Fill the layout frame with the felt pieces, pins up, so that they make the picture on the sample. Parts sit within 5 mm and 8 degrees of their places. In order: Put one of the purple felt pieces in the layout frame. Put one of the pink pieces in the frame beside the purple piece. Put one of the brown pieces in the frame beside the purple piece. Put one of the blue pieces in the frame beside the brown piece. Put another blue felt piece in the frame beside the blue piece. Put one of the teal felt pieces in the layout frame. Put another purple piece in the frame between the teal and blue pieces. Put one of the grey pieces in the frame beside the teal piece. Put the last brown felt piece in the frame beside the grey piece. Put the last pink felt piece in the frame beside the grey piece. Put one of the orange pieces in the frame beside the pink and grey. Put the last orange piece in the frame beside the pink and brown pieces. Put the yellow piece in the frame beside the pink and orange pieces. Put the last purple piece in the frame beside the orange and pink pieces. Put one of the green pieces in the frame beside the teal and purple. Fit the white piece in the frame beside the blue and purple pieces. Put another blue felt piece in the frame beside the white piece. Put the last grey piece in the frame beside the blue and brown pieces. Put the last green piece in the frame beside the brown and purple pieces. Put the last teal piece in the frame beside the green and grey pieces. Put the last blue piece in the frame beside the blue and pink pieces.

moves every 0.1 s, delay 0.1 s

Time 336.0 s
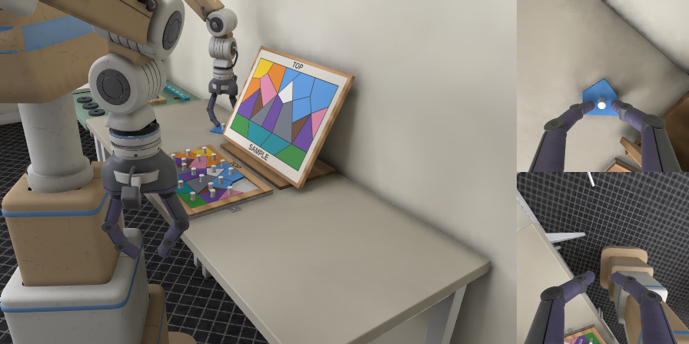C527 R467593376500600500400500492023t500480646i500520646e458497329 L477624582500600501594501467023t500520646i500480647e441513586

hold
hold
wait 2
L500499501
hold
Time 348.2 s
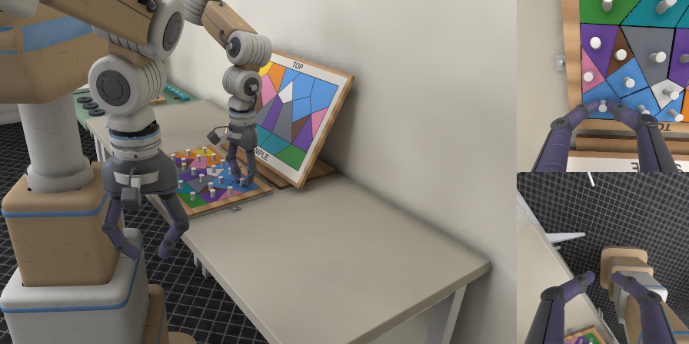C527 R467593375500600500400500492023t500480646i500520646e458497329 L496623486499600499438500578006t500511646i500489646e468528524

L499496501
hold
hold
hold
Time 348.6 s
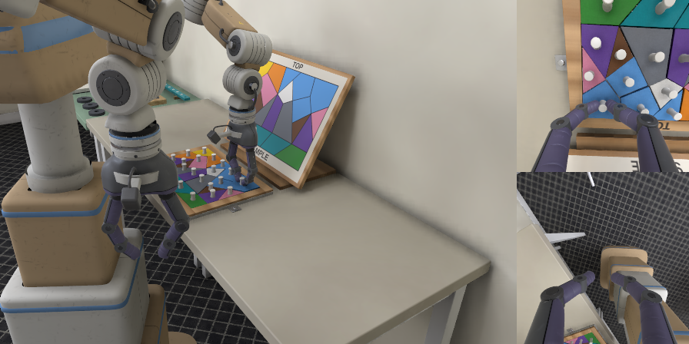C527 R467593375500600500400500492023t500480646i500520646e458497329 L496622486499600499438500578006t500511646i500489646e468528525

Lt500498500i500502500
Lt500499500i500501500
Lt500502500i500498500
Lt500505500i500496500
Lt500508500i500493500
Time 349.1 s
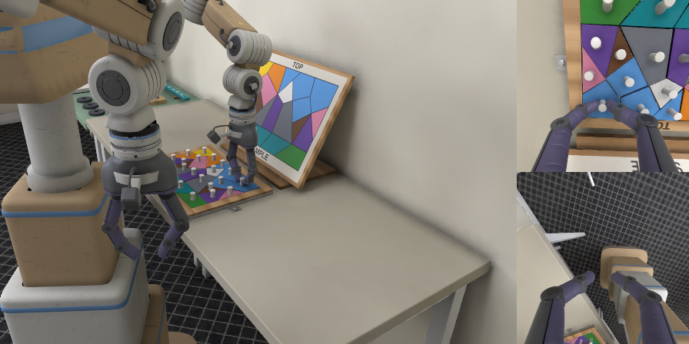C527 R467593375500600500400500492023t500480646i500520646e458497329 L496622486499600499438500578008t500512646i500488647e468528525

Li500494500
hold
hold
hold
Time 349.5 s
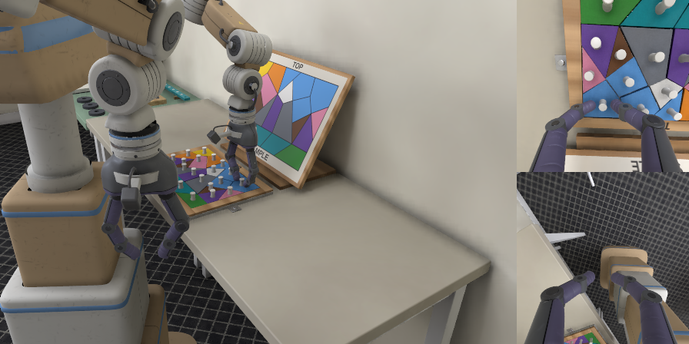C527 R467593375500600500400500492023t500480646i500520646e458497329 L496622486499600499438500578022t500520646i500481647e468528525

hold
L499493501
L499487500
L499480501
L499475502e507484505
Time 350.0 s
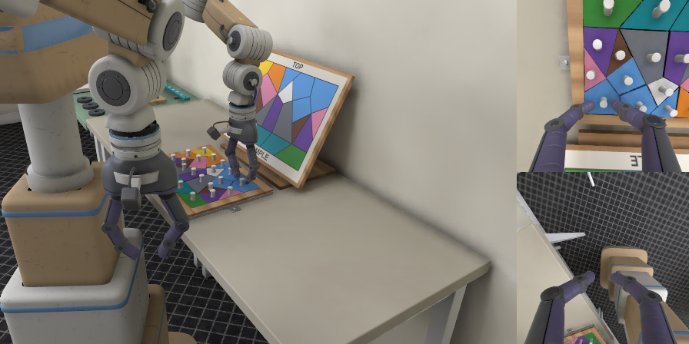C527 R467593375500600500400500492023t500480646i500520646e458497329 L496619486499600499438500578023t500520646i500481647e469526525

L499467502
L498463502e508474506
L498475502
L498490502
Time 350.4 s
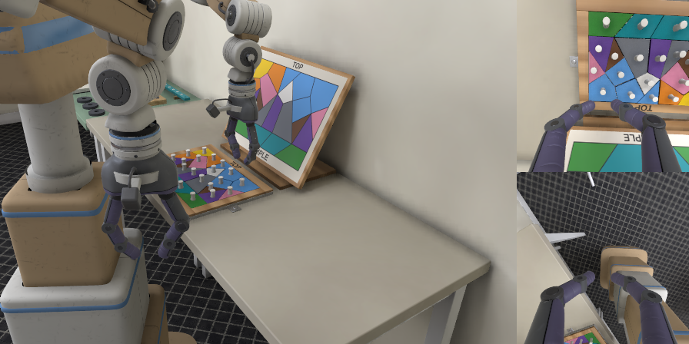C527 R467593375500600500400500492023t500480646i500520646e458497329 L496606486500600499438501578023t500520646i500481647e472518529

hold
hold
L493481504t500506500i500494500e505481505
L486464509t500518500i500482500e507464514
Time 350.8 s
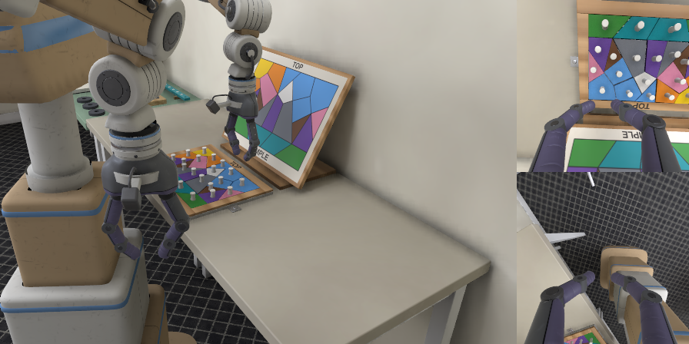C527 R467593375500600500400500492023t500480646i500520646e458497329 L495604487499600499438500578023t500520646i500480647e472516530

L475465519t500528500i500471500e504460523
L468475526t500534500i500465500e500465527
L465486529t500536499i500462499
L468494526t500526500i500475500
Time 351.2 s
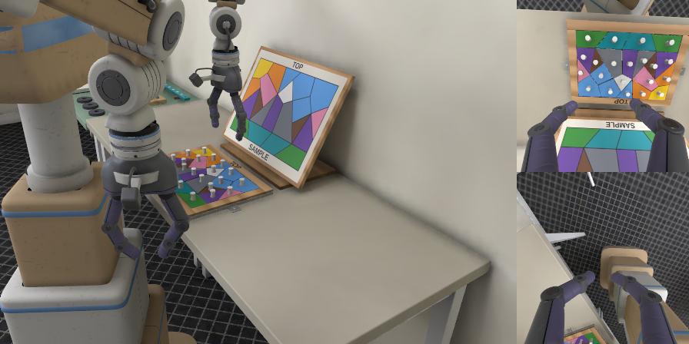C527 R467593375500600500400500492023t500480646i500520646e458497329 L485592494500600499438501578091t500555647i500447648e473501539

L475496521t500511500i500485499
L481496516t500505499
L486495513e498492509
L490495510t500501500
